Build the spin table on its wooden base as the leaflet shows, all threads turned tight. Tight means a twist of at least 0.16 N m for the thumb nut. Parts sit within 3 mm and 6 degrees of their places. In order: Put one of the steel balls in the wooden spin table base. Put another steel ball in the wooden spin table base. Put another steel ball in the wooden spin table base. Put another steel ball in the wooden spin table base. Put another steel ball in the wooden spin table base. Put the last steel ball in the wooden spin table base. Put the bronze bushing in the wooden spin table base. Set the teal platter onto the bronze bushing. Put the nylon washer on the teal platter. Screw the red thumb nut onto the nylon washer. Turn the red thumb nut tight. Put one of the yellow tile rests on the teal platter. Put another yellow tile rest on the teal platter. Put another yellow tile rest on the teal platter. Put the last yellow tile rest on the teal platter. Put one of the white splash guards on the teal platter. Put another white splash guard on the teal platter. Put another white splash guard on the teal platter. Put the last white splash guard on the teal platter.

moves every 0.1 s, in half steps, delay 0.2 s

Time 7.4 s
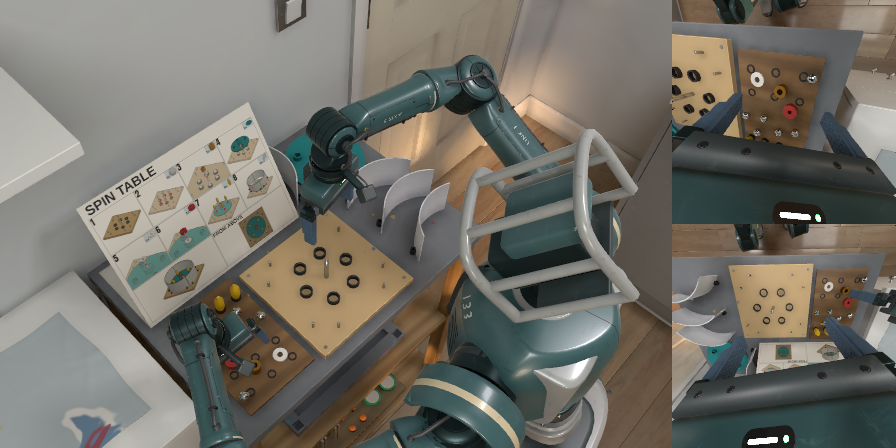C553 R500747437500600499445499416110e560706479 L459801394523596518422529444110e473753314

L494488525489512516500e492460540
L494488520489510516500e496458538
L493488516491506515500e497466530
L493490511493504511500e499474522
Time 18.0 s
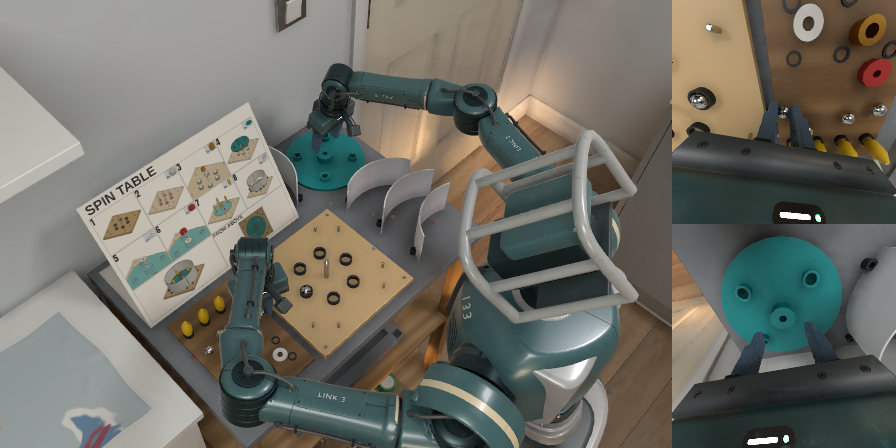C553 R498806541487599512432500427056e573744505 L466818427501600500411501455018e470747354

L550486577e523490575
L554498579
L551502574
L546506566
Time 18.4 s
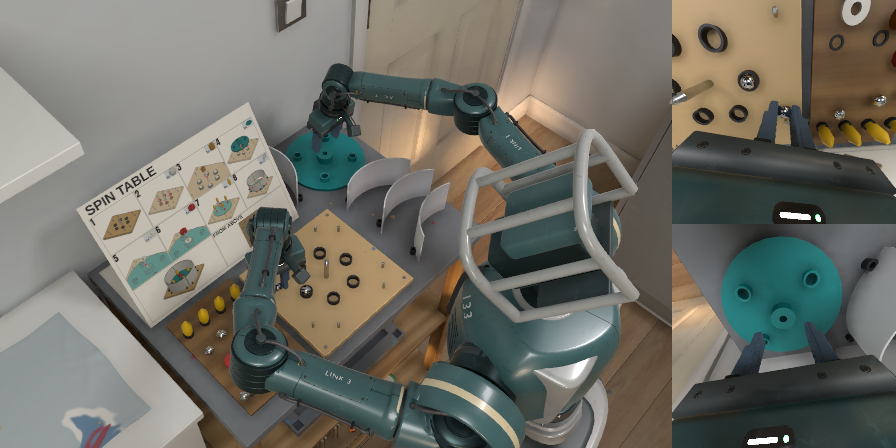C553 R498806541487599512431500427056e573744505 L475813441501600500411501455018e473743365

L533510550
L519514531
L508518514
L502518503
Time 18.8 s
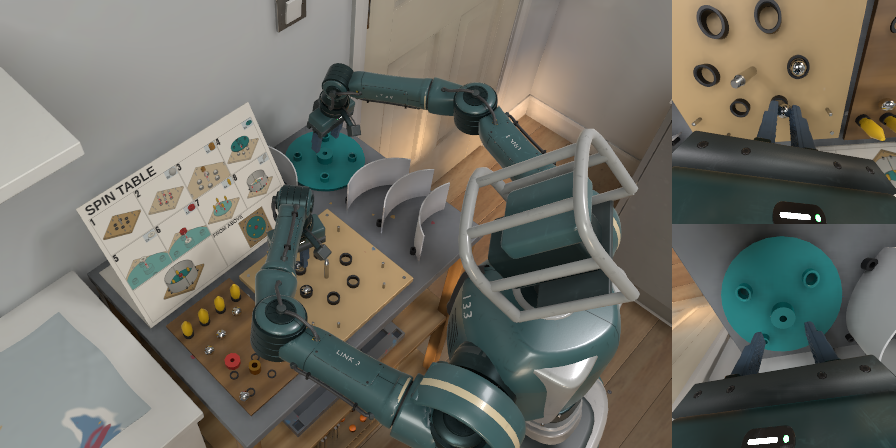C553 R498806541487598512431500427056e573744505 L484814454500600500411500455018e480746380

L500512500
L500504500
hold
hold
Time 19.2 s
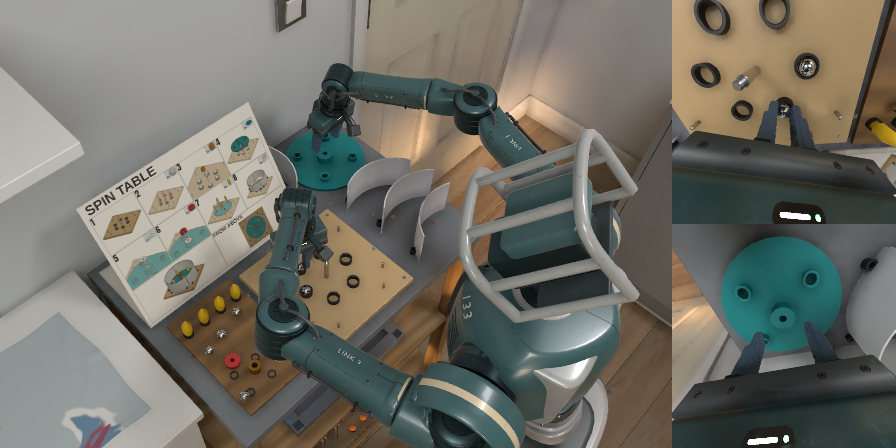C553 R498806541487598512432500427056e573744505 L484817455501600500411501455018e481748381

L500500500500500500513
hold
hold
hold
L499490498
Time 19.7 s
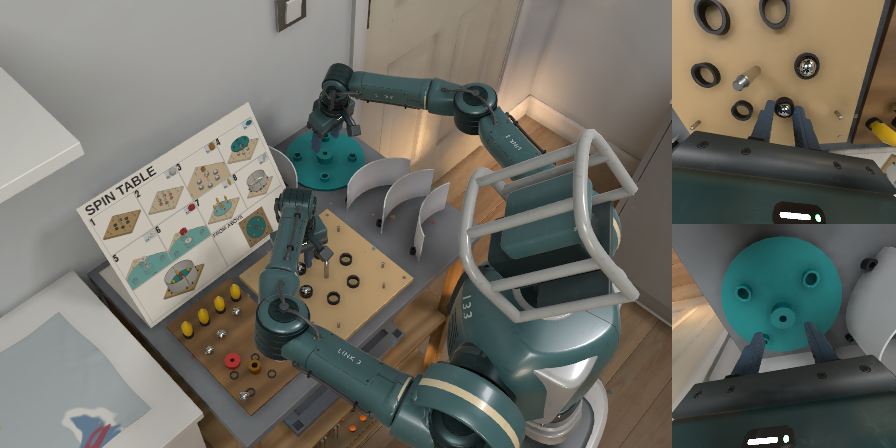C553 R498806541487598512432500427056e573744505 L484817455500600500411501455030e481748382

L494474494
L478466483
L456472464e478480462
L439484448e473484449
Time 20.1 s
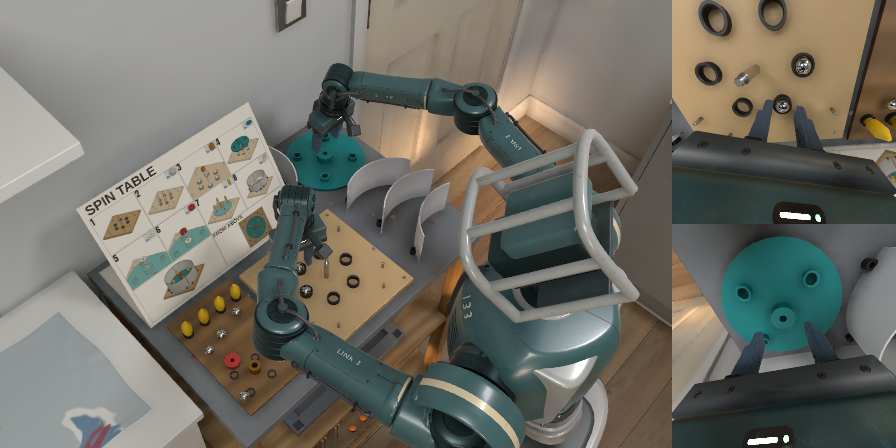C553 R498806541487598512432500427056e573744505 L483814454500600500411500455031e480747381

L431494442e473490446
L428500441
L428500441
L433502442
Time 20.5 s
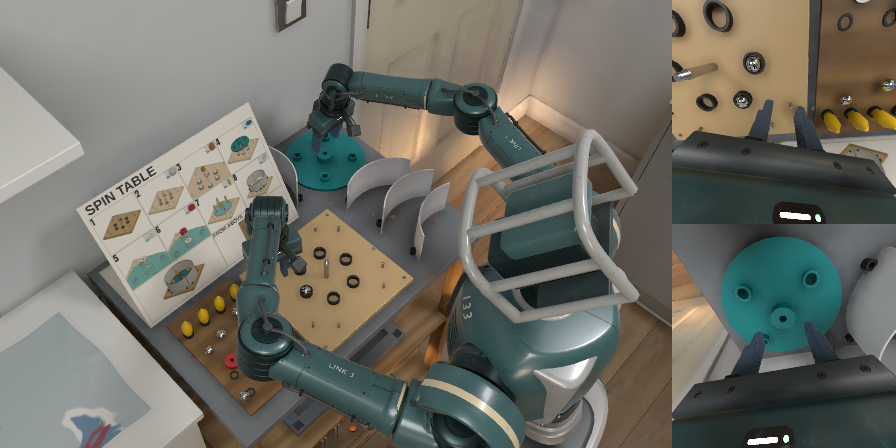C553 R498806541487598512432500427056e573744505 L469811443500600500411500455031e475743370

L438508447
L450514458
L468518475
L485514488
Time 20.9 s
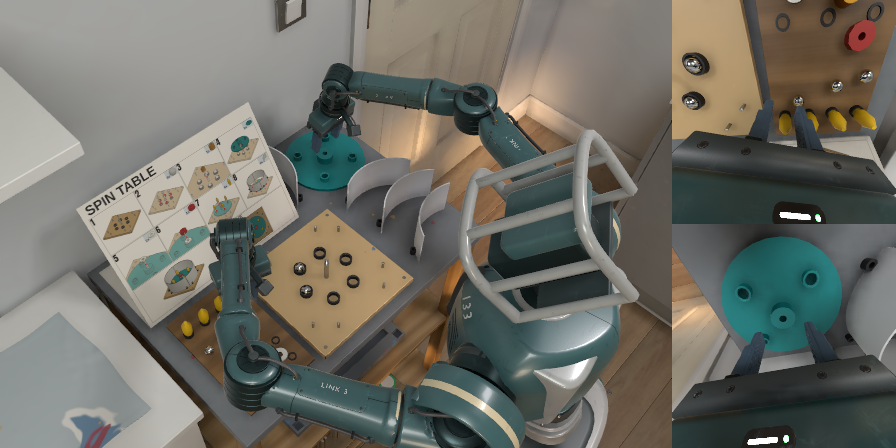C553 R498806541487598512432500427056e573744505 L455812430501600500411501455031e471745359

L495506496
hold
hold
hold
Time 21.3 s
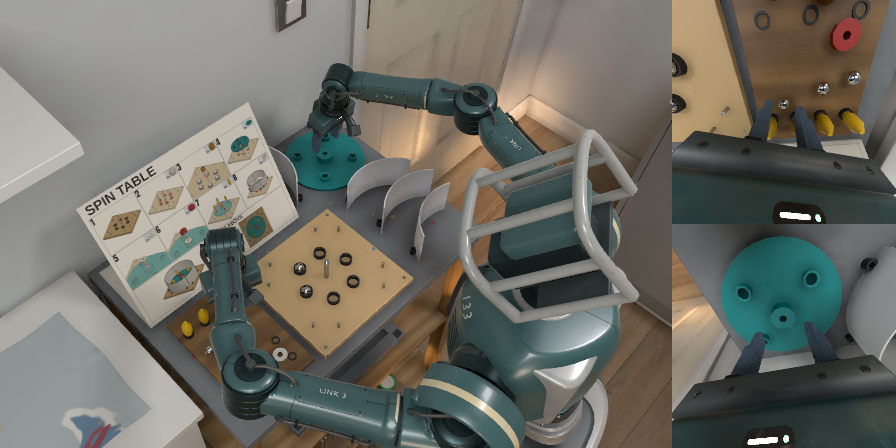C553 R498806541487598512431500427056e573744505 L452814428500600500411500455031e470746356

L501514502
L499528503e503504508
L498530501e500508507
L498520501
L500512500
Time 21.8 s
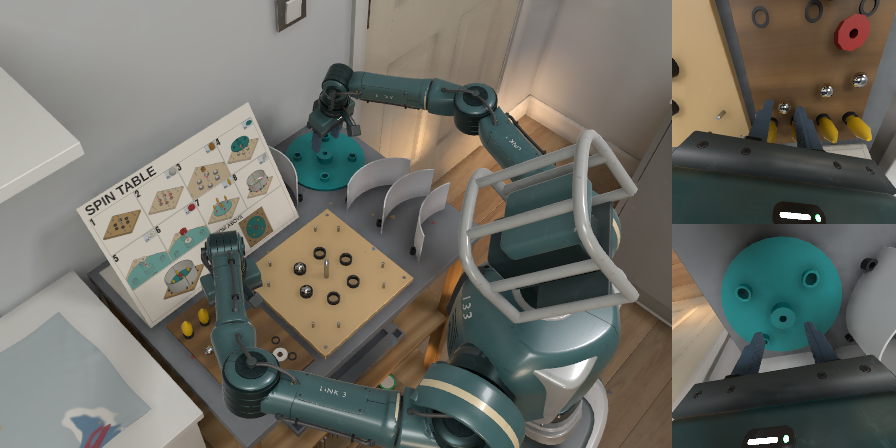C553 R498806541487599512432500427056e573744505 L452818428500600500411500455031e471747357

hold
L500502500
L500500500500500500469
L500500500
hold
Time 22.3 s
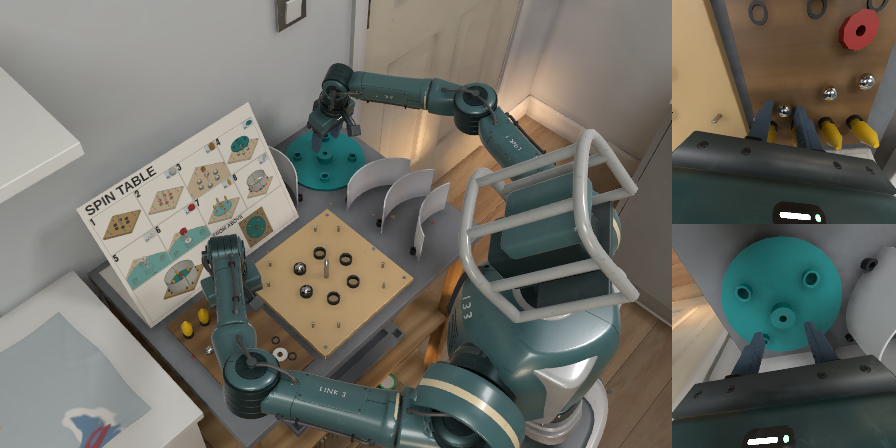C553 R498806541487598512432500427056e573744505 L452821428500600500411500455031e471749358

hold
hold
hold
L504488500
L510464501
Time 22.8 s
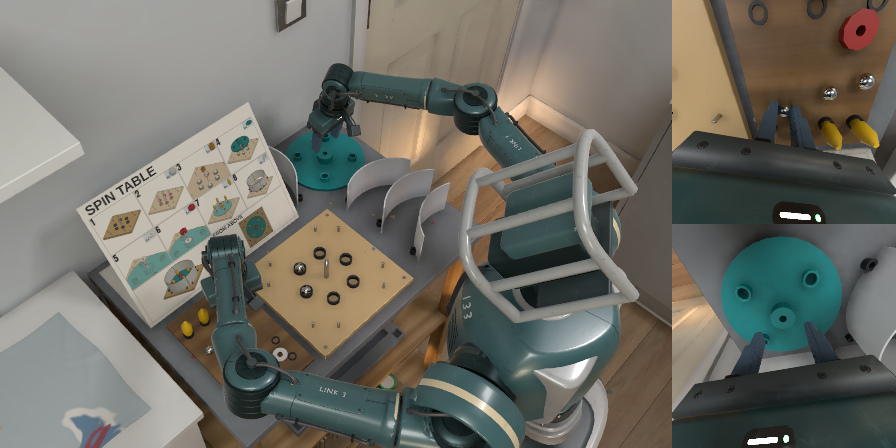C553 R498806541487598512432500427056e573744505 L452820428500600500411500455018e471749358

L534452505
L568458512
L594474515e502476503
L603488518
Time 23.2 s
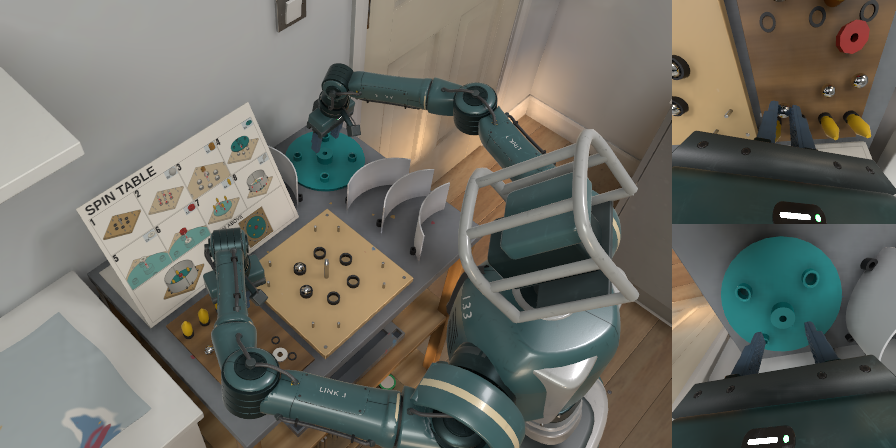C553 R498806541487598512432500427056e573744505 L456814429500600500411500455018e470745356

L608498518
L609500519500500500500
L605502517
L602508516e515494543
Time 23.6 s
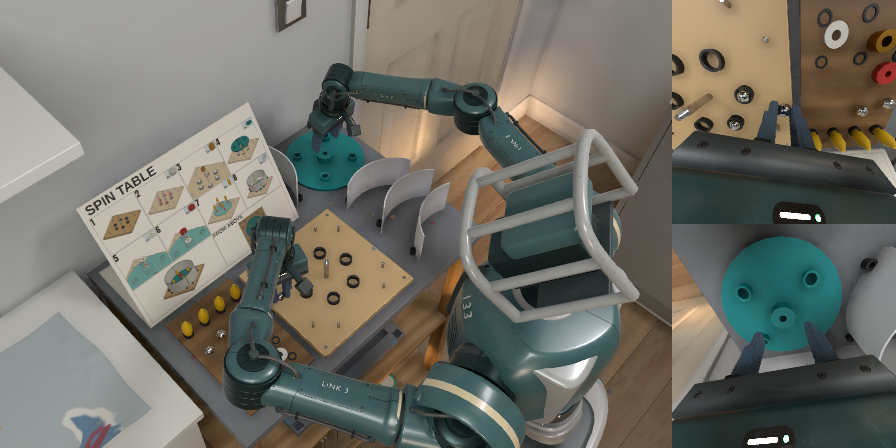C553 R498806541487598512431500427056e573744505 L478811433500600500411500455018e471742359

L581516513
L550522509
L525526503
L510524501
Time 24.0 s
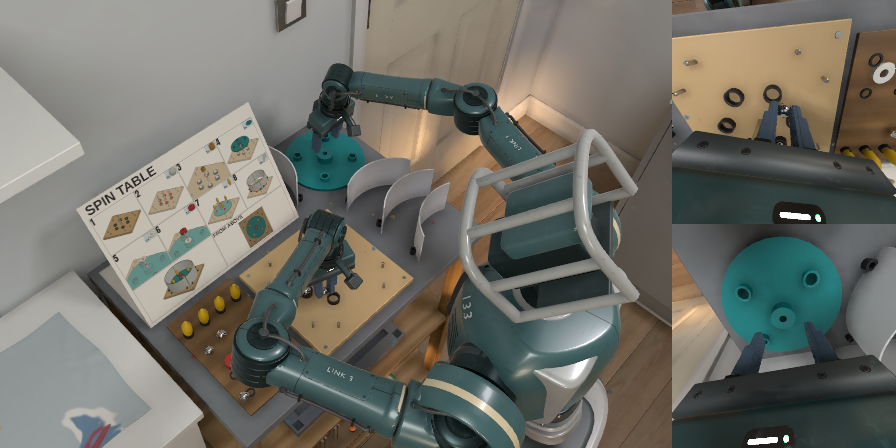C553 R498806541487599512432500427056e573744505 L499812437500600500411500455018e474741368

L500516500
hold
hold
L500500500
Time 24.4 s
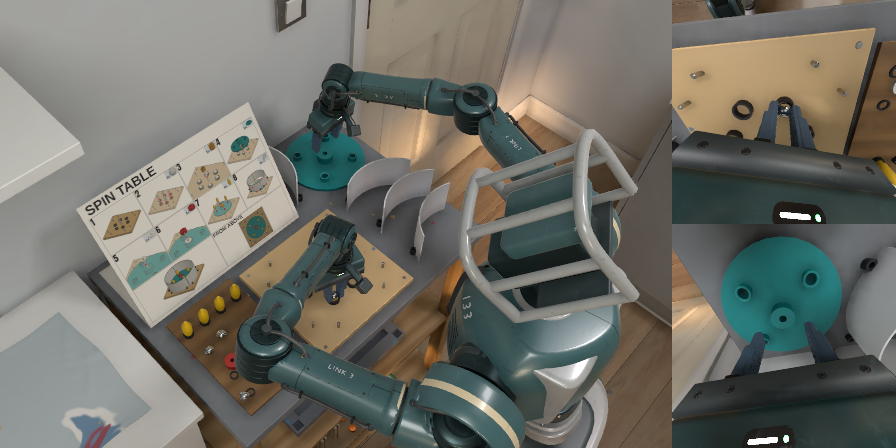C553 R498806541487598512432500427056e573744505 L503817437501600500411501455018e475744370

hold
L500500500500500500513
hold
hold
hold
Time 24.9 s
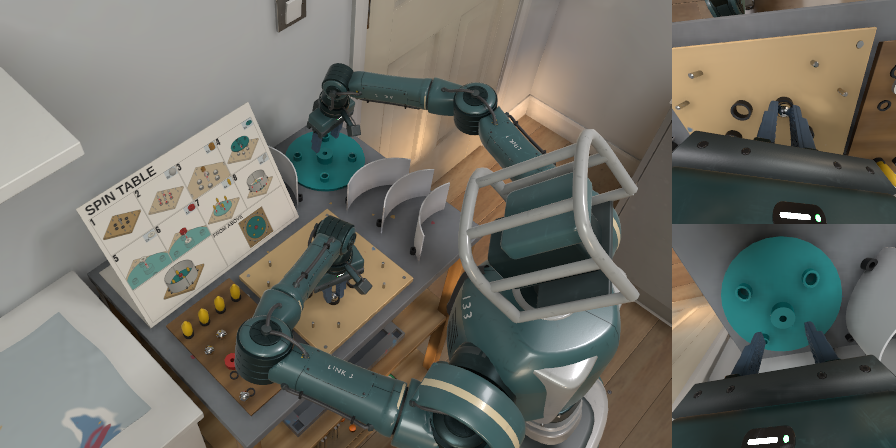C553 R498806541487598512432500427056e573744505 L503817437501600500411501455022e475744369

L494492499
L487476494
L465470486
L435480475
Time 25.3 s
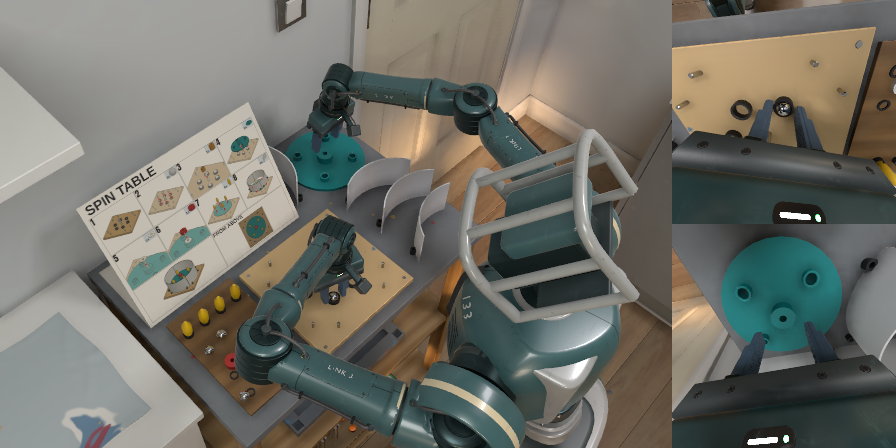C553 R498806541487598512431500427056e573744505 L502817437501600500411501455031e475744369

L412492468
L405498465e485498446
L407502464e488500451
L407502464e491498456
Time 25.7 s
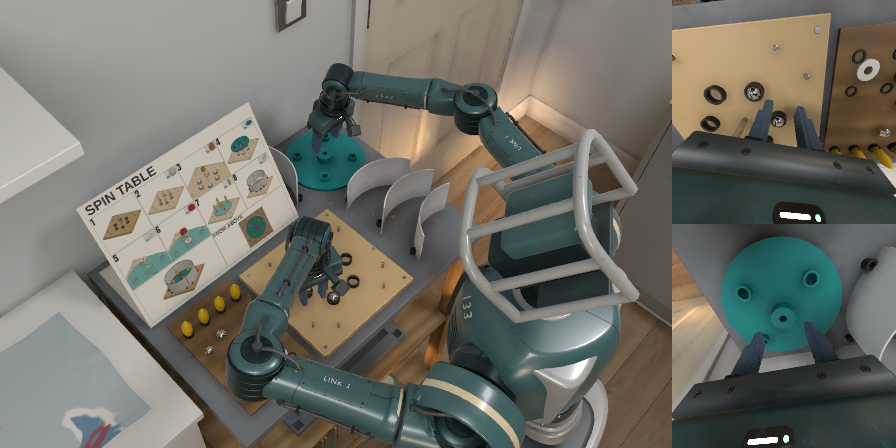C553 R498806541487598512432500427056e573744505 L489812432501600500411501455031e472742360

L406502462
L404500463
L408502466
L412504468
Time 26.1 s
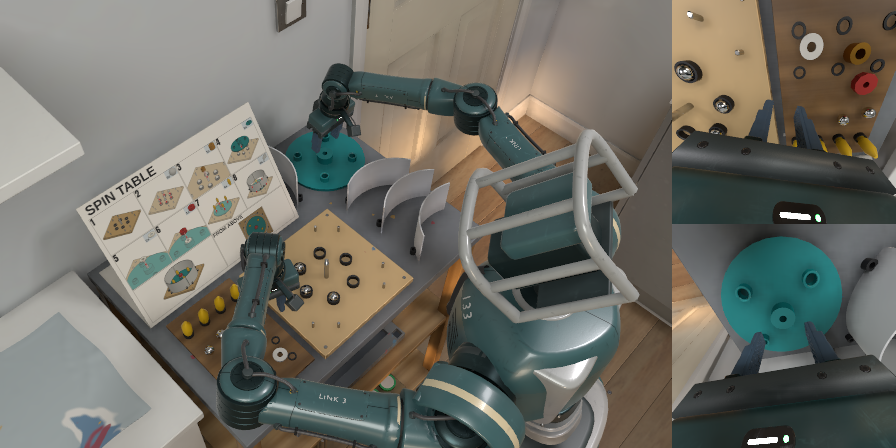C553 R498806541487599512432500427056e573744505 L468812424500600500411501455031e469742350

L429506473
L450508480
L472508489
hold
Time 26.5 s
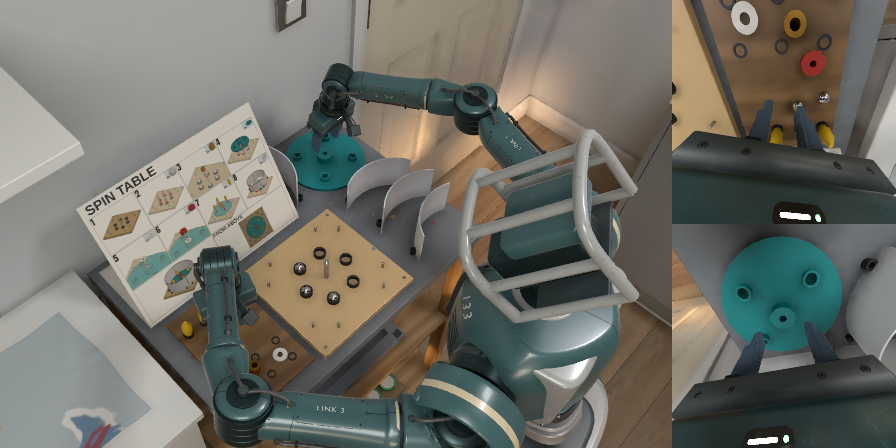C553 R498806541487598512432500427056e573744505 L449813416500600500411500455031e469744345

hold
hold
hold
L498514501
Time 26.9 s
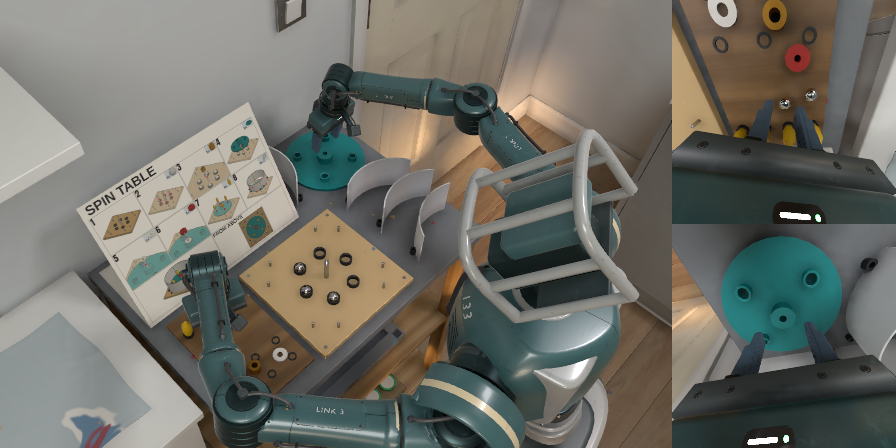C553 R498806541487598512431500427056e573744505 L446814415500600500411500455031e469745345

L497526499
L499530498
L500524500e499506503
L500512500e499500503
